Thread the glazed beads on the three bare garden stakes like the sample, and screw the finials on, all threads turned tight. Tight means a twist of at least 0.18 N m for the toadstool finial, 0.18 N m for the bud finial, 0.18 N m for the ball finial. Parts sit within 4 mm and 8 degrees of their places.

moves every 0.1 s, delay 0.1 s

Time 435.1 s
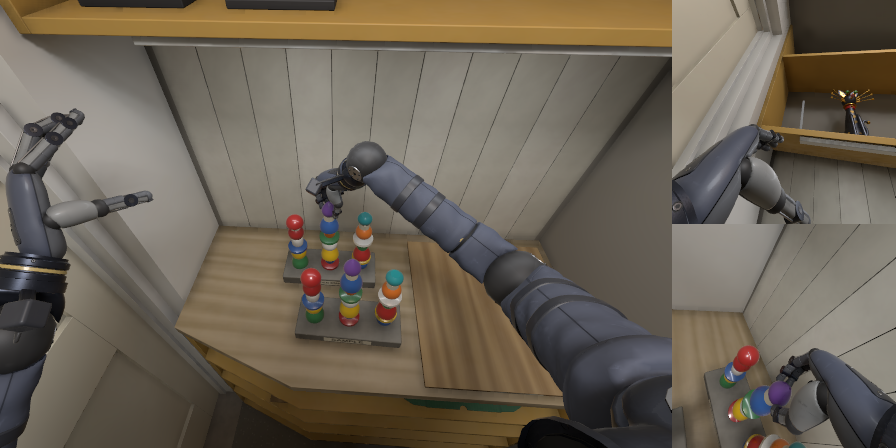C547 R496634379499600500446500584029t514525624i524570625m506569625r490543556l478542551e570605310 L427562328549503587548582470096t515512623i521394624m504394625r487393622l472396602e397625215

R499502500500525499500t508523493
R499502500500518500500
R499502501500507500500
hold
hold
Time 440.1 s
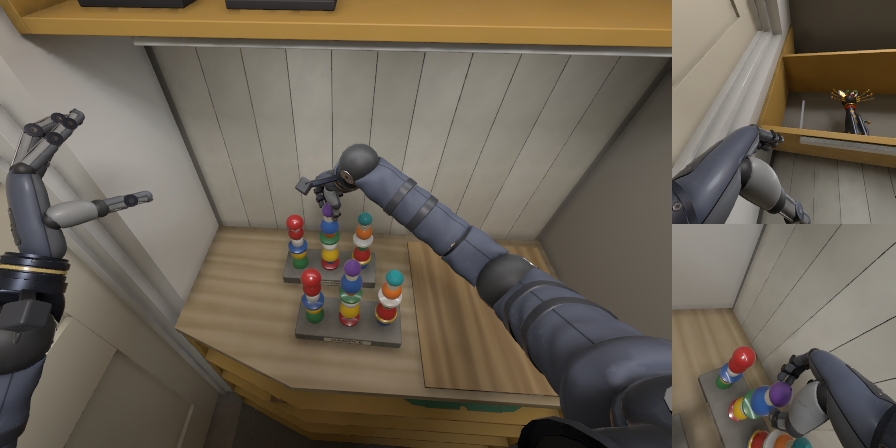C548 R496634379501600500448500586040t514519624i524574625m506574625r490543559l478541554e569606309 L427562328549503587548582470096t515512623i521394624m504394625r487393622l472396602e397625215

R500499501500451501500m500501500r500498504
R499499501500451501500r500500502
R499499501499451501500r500500502l500500502
R499499501500455500500r500500502
R499499500501472501500r500500502
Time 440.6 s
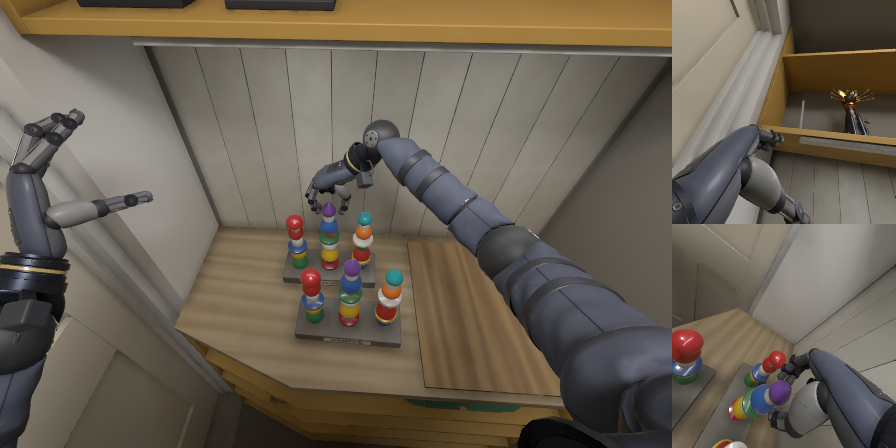C548 R496634379500600500400500510041t515519624i524574625m506575625r490540564l479539559e565596316 L427562328549503587548582470096t515512623i521394624m504394625r487393622l472396602e397625215

hold
R501499499500499500500
hold
Rt500504500i500497500m500496500
R500501500500501499500t500511500i500489500m500489500
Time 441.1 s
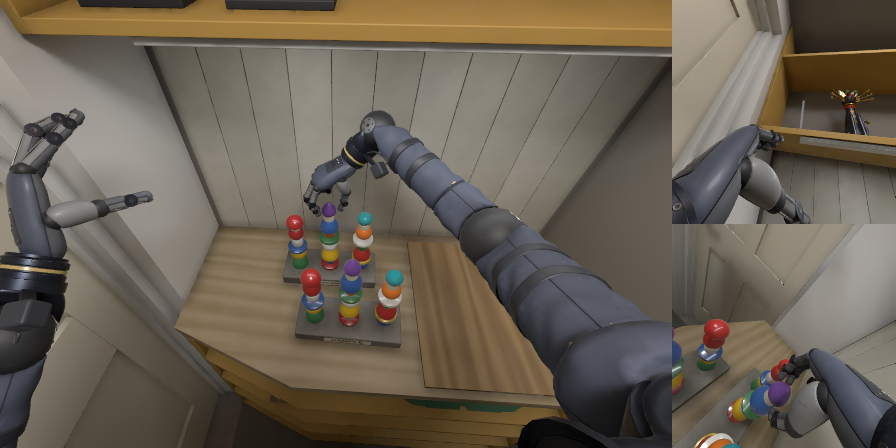C548 R496634379499600500401499485041t515519624i524574625m506575625r490540566l478539560e559592319 L427562328549503587548582470096t515512623i521394624m504394625r487393622l472396602e397625215

R500500500500502499500t500511500m500489500
R500500500500503500500t500501500i499501500m500501500l501500499
R501501500500503500500t501510497i499499499m500499498r500501498l501500498
R501501500500503500500t502519495i498495498m500495497r500500497l501500497
R500502501500503500500t503520494i499491498m500492497r500500497
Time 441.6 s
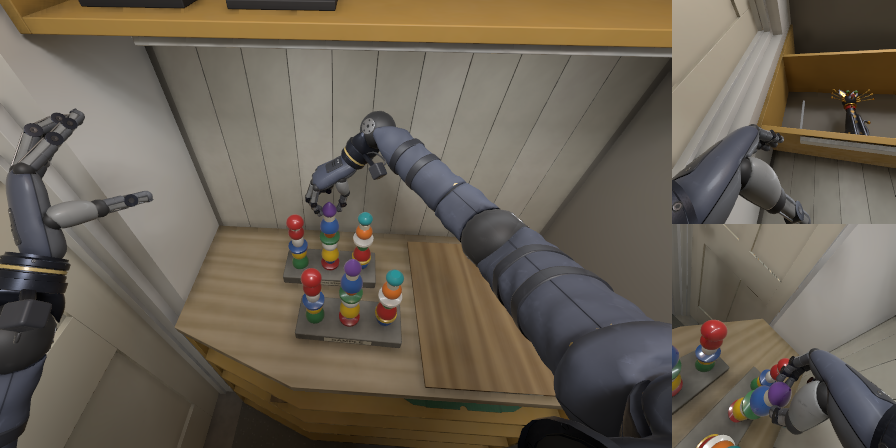C547 R496634379500600500401500489032t514524624i524571625m506570625r490540566l479539559e560592319 L427562328549503587548582470096t515512623i521394624m504394625r487393622l472396602e398625215

R500502500500504500500t503521494i499488497m500488496r500500497l501500497
R499503500500505500500i499487497r500500497
R500503500500510500500r500500497l500500498
R500503500500515500500t504521494i498489497m500490497r500500497l500500498
R500503501500511500500
